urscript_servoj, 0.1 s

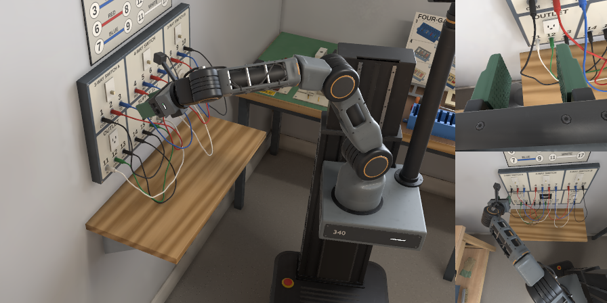R joints 65 21 71 -47 49 -120, 223 -590 416, -23 -81 -53, -96 28 -1, 50. Torso joints 466. Base. Camera 1388 -236 1213, -78 -10 -62, -15 99 3
servoj([1.1312, 0.3642, 1.2329, -0.8184, 0.8588, -2.0882])
rq_move(119)
set_torso([0.466])
set_base([0.000, 0.000, 0.0000])

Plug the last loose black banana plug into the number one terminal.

halt
